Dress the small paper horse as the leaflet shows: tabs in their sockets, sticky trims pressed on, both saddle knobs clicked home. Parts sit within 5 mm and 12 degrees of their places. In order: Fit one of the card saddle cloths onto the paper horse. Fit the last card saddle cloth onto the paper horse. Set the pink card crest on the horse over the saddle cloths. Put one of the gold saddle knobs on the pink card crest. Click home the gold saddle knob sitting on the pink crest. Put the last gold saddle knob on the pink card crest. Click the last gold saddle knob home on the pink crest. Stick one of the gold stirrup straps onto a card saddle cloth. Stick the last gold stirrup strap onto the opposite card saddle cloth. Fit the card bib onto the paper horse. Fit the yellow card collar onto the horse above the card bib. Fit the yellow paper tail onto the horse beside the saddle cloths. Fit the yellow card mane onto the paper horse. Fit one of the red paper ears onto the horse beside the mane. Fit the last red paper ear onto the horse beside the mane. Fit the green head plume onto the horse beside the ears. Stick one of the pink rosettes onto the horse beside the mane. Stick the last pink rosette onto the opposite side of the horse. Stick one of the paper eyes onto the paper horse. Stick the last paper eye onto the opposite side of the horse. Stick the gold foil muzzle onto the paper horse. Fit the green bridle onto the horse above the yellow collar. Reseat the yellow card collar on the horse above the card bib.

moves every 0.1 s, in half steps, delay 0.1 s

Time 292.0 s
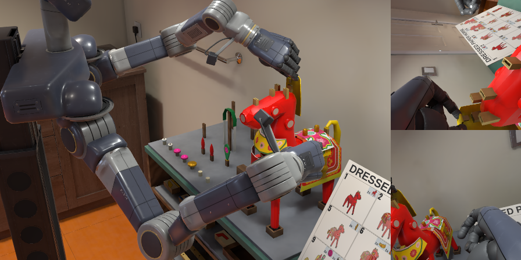C526 R550628470484551585596487526020t517523606i517572607m506544574r490540566l479539560e482659443 L560604530562571534450503586001t515465625i516441626m506456570r490459562l479460555e486597600

L499502504
hold
L499500504
L498504501
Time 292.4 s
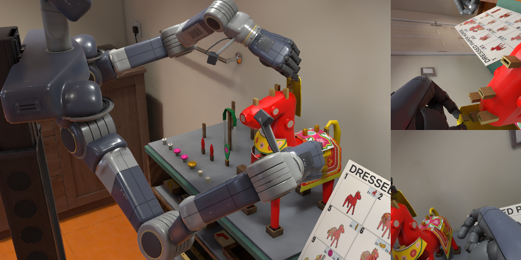C526 R550628470484551585596487526020t517523606i517572607m506544574r490540566l479539560e482659443 L560604530562571533450502587001t515465625i516441626m506456569r490459562l479460555e486597600

L498510501
L497512503
L497512503
L496512501
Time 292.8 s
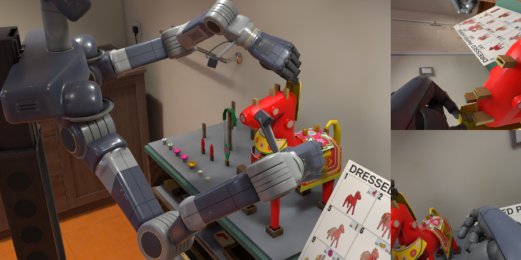C526 R550628470484551585596487526020t517523606i517572607m506544574r490540566l479539560e482659443 L561607530562571533450503587001t515465625i516441626m506456569r490459562l479460555e486599601

L496510501
L498506501
hold
hold
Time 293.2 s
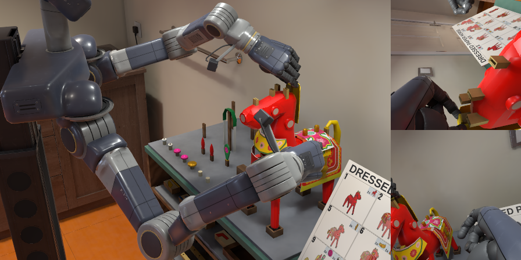C526 R550627470484551585596487526020t517523606i517572607m506544574r490540566l479539560e482659443 L560608530562571533450503587001t515465625i516441626m506456569r490459562l479460555e487600602

Lt501497499i500503499
Lt500499500i500501500
Lt500501500i500499500
Lt500502500i500498500
Lt500503500i499496500
Lt500505500i499495500
Lt500508500i499495500m500500502r500500502l500500502
Lt501508500l500501502
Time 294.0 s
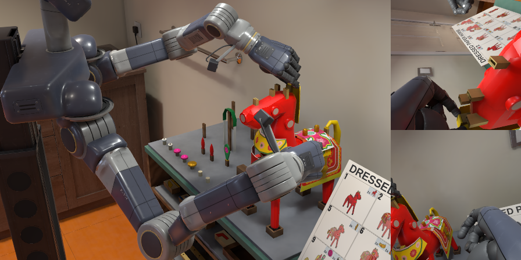C526 R550628470484551585596487526020t517523606i517572607m506544574r490540566l479539560e482659443 L560609530562571533450502587007t514468625i515437626m506456570r490459562l479460555e487600601

Lt501506499i500498500m500501503r500501503l500501503
Lt501504499m500500502r500500502l500500502
Lm500500502r500500502l500500502
Lt501500500m500500502
